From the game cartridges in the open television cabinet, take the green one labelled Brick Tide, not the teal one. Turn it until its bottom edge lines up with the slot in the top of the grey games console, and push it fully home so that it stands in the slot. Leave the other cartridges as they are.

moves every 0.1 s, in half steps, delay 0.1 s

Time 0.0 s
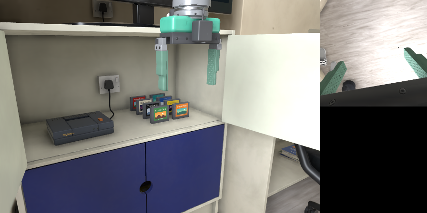C515 R514523366500600500587500550110e597468342

hold
R507494507502500502500
R519486518507500503500
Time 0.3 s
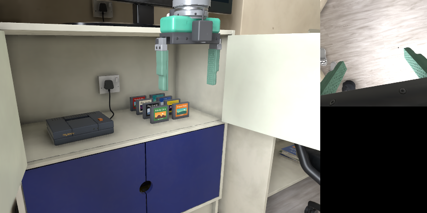C515 R514523366500600500587500550110e597468342

R535476535513500508500
R552464553518500512500
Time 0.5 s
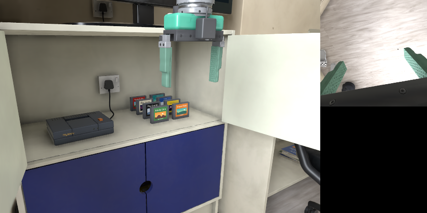C515 R517521368499600503587500550110e599468341

R564454566522500513500e577496491
R571450571524500513500e581490490
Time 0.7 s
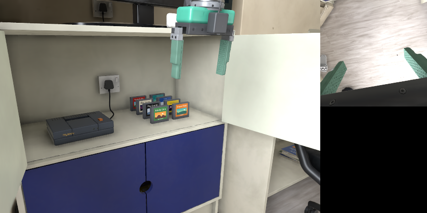C515 R522517374494599510587501550110e605468340

R571448573526500514500e583490484
R573448572526500514500e580490478
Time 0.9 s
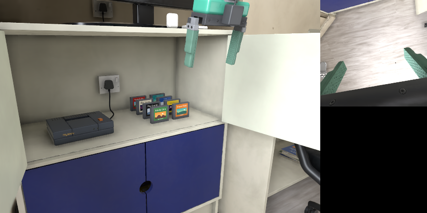C515 R529512381489598518587500550110e614467339

R574446576529500516500e579488474
R573446574526500514500e573486473
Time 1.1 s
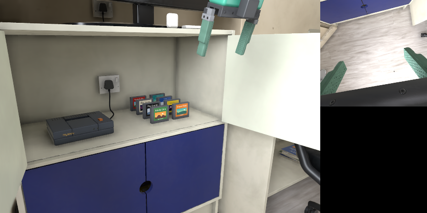C515 R537506389484595528587500550110e622466337

R569448569524500515500e565486473
R564452564522502513500e557488472
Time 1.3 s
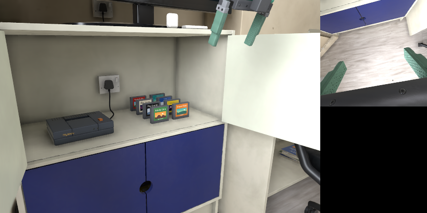C515 R544501396479591536586500550110e629465334

R552462551520502511500e543492478
R535474535513500508500e530494484
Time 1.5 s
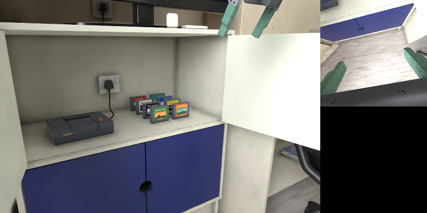C515 R551496402475587543587500550110e635464332

R519484520509500505500
hold
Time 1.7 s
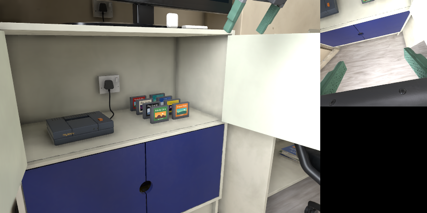C515 R554494405473584546587500550110e638463330

R500500502
hold
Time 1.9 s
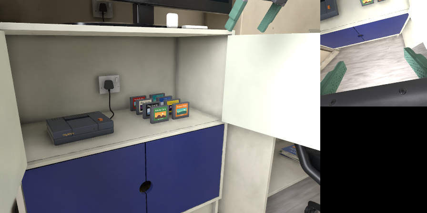C515 R554493406473584547587500550110e639463329

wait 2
R500504500
R500514500e500512500
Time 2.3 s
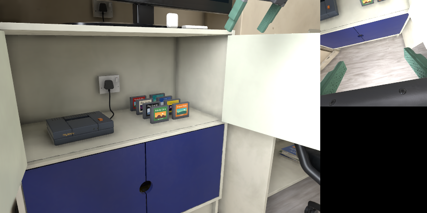C515 R554493406473584547587500550110e639463329

R500524500e500524502
R500534500e500536502
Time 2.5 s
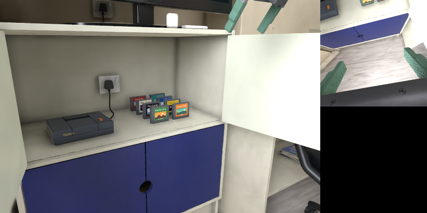C515 R554494406473584548587500550110e639464329

R500540500e500542500
R500550500e500546498
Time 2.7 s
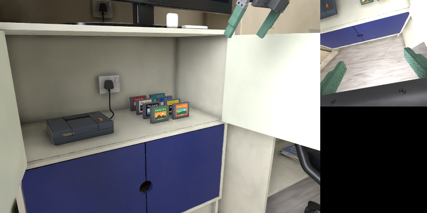C515 R554498406473584547587500550110e639467329

R500556500e499550496
R500552500e498548498
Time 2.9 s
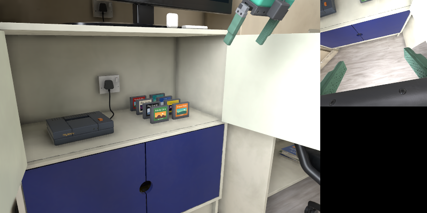C515 R554503406473584547587500550110e639472329

R500548500e500546498
R500544500e500544500
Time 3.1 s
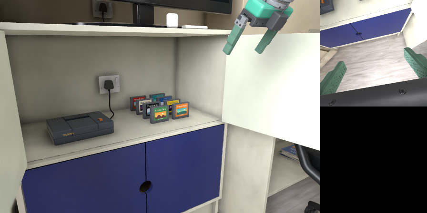C515 R554508406473584548587500550110e639477329

R500544500e500544500
R500544500e500544500
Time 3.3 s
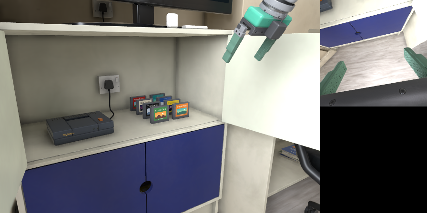C515 R554513406473584548587500550110e639481328

R500544500e500544500
R500544498e500544500
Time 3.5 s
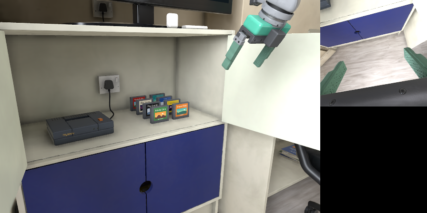C515 R554517406473584548587500550110e639486328

R500542500e500544500
R500542500e500544502
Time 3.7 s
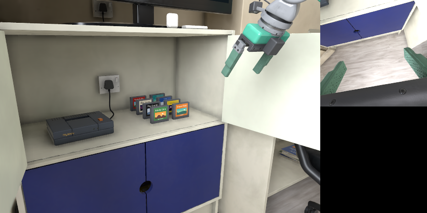C515 R554522406473584548587500550110e639490328

R500544500e500546502
R500546500e500546500
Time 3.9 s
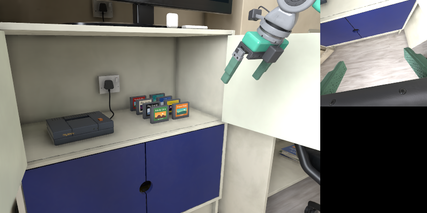C515 R554526406473584547587500550110e639495329

R500548500e498546498
R500544500e500544500
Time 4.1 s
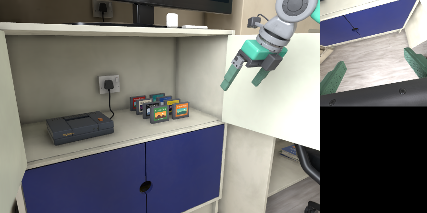C515 R554531406473584547587500550110e639499329

R500544500e500546500
R500544500e500546502
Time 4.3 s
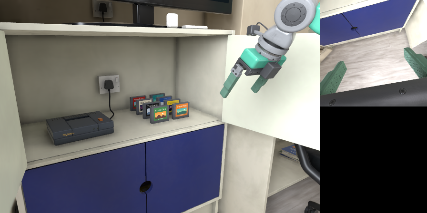C515 R554536406473584547587500550110e639504328

R500548500e500546500
R500544500e500544500
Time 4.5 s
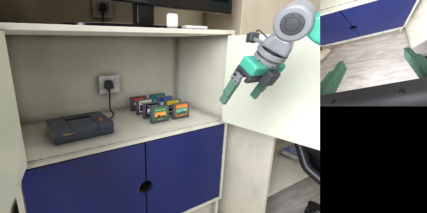C515 R554540406473584547587500550110e639509328

R500544500e500544500
R500542500e500544500
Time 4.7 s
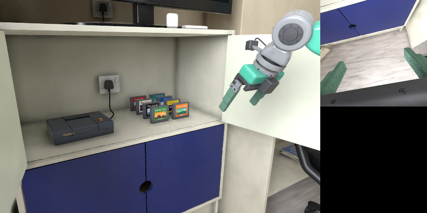C515 R554545406473584547587500550110e639513328

R500546500e500546500
R500546500e500546500
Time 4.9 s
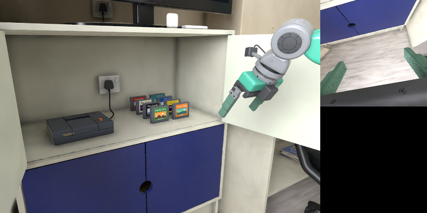C515 R554549406473584548587500550110e639517328

R500542500e500544502
R500534500e501542504
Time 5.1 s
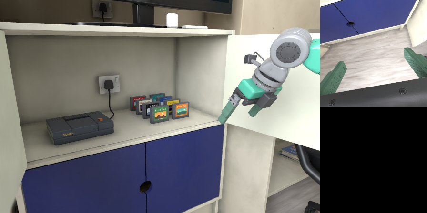C515 R554554406473584547587500550110e639522328

R500524500e501532504
R500514500e501518504
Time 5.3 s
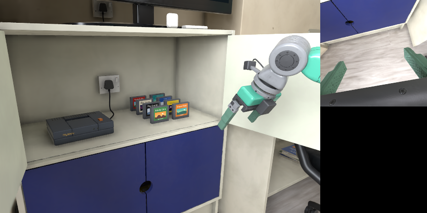C515 R554557406473584547587500550110e639526329

Re500506502
hold
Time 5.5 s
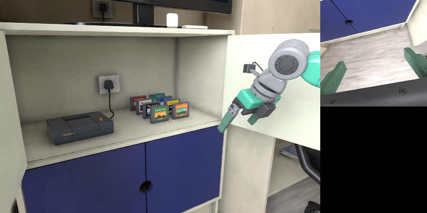C515 R554559406473584547587500550110e639529329

hold
hold
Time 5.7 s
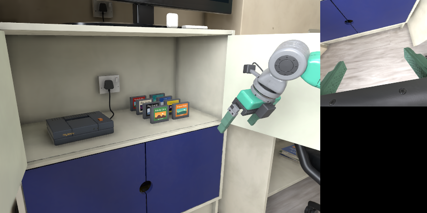C515 R554559406473584547587500550110e639529329

B502500500
B508500500
B518500500
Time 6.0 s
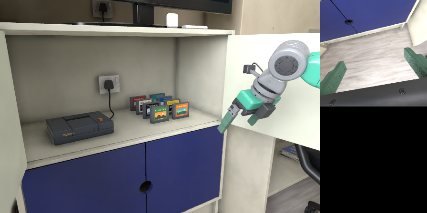C515 R554559406473584547587500550110e639529329

B530500500
B541500500
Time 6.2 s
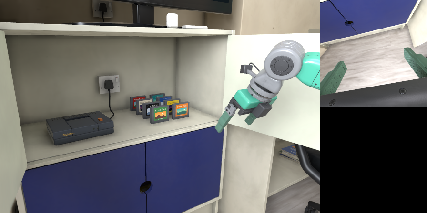C515 R552559409473584547587500550110e638529332

B551500501
B558500501
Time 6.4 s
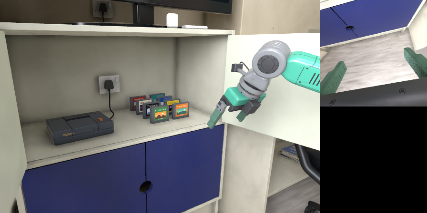C515 R547559417473584548587500550110e634529339

B564500500
B569500500
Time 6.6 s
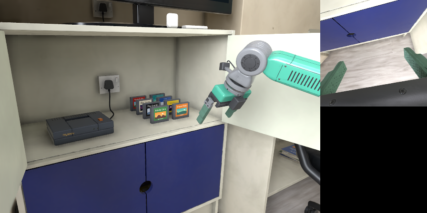C515 R541559428473584547587500550110e628529349

B572500500
B571500501
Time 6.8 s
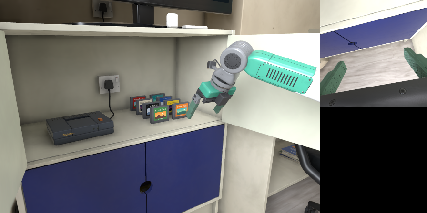C515 R534559441473584548587500550110e621529361

B569500501
B566499501
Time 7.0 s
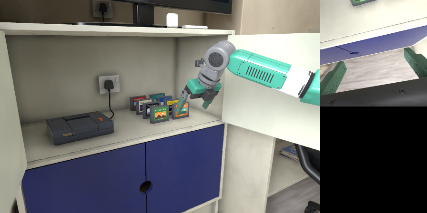C515 R526559453473584547587500550110e613529374

B561499500
B555500500
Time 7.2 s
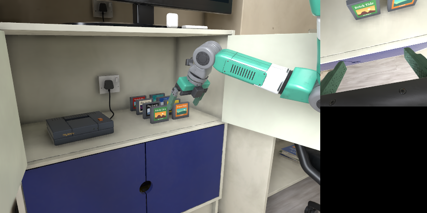C515 R519559465473584547587500550110e607529386

B545500500
B536500500
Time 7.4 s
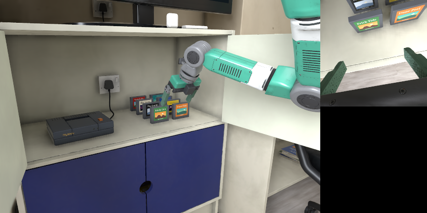C515 R514559475473584547587500550110e601529396

B525500500
B514500500
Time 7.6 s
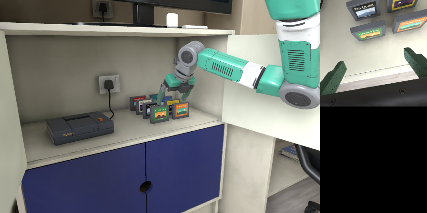C515 R511559481473584547587500550110e597529403

hold
hold
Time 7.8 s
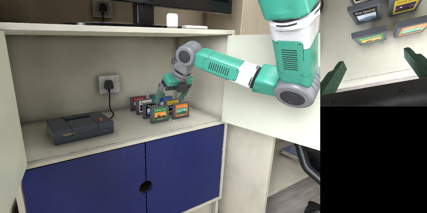C515 R509559483473584547587500550110e595529406

hold
hold
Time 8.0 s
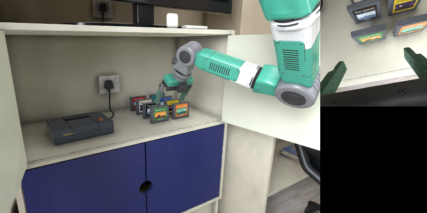C515 R510559482473584547587500550110e595529406

hold
hold
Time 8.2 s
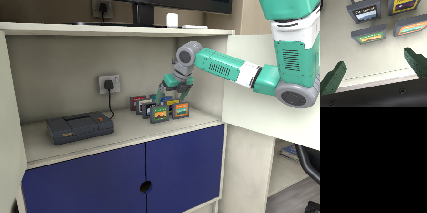C515 R510559482473584547587500550110e595529406

hold
R493508509505500503492
R488516518511500506500
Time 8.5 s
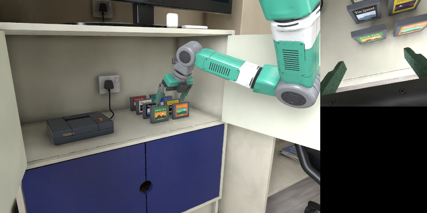C515 R510559482473584547587500550110e595529406

R482526527518500510500
R476530532522500513500
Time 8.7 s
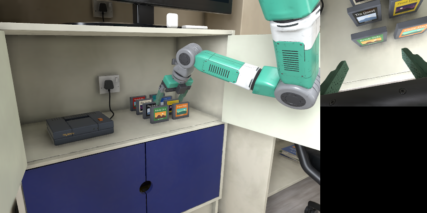C515 R508561484471582550587500550102e594530405

R473534536524500515500
R473534536524500515500
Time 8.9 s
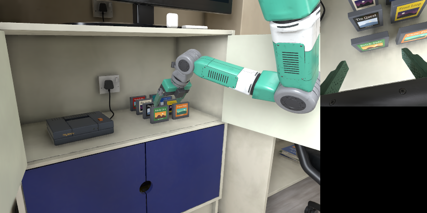C515 R506564487468577556587500550102e593532402

R476532532518500510500
R480532529
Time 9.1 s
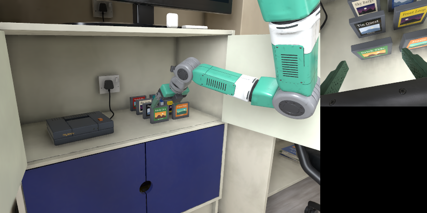C515 R504567491464570562587500550102e591535400

R480532531
R482532531
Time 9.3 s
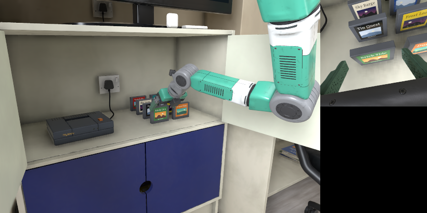C515 R502570494463567564587500550102e588537399

R484528527
R487522522
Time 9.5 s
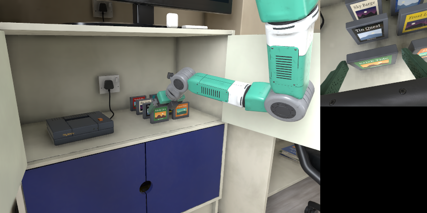C515 R500574497463567564587500550102e586537402

R492514513
hold
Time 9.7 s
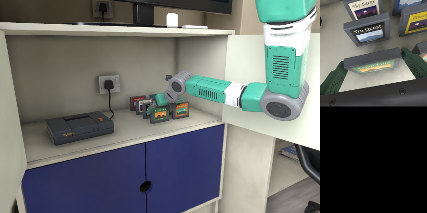C515 R498576500463567564587500550102e584537403

hold
R500500500500500500460
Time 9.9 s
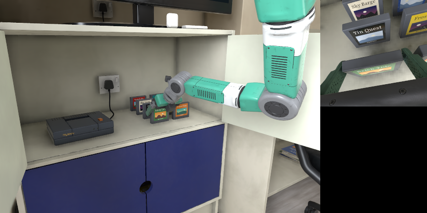C515 R498577500463567564587500550102e583537404

R500498500500500500460
R500498500500500500460
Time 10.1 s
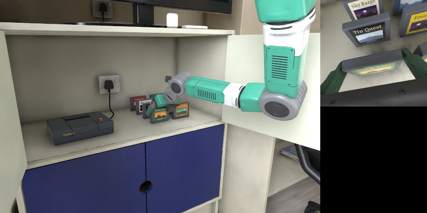C515 R498577500463567564587500550092e583537404

R500500500500500500490
R500500500500500500490
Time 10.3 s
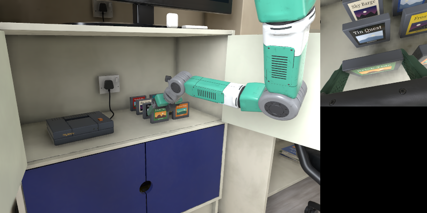C515 R498577500463567564587500550089e583537404

R500500500500500500490
R500500500
hold
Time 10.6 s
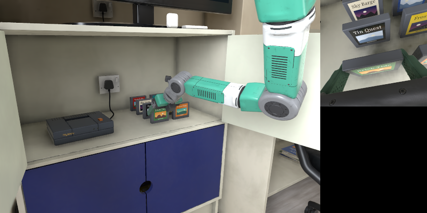C515 R498577500463567564587500550089e583537404

hold
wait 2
R495486491e504498499
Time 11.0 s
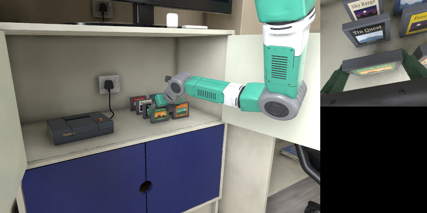C515 R498577500463567564587500550089e583537404

R487474480e503500495
R468470460e494508489
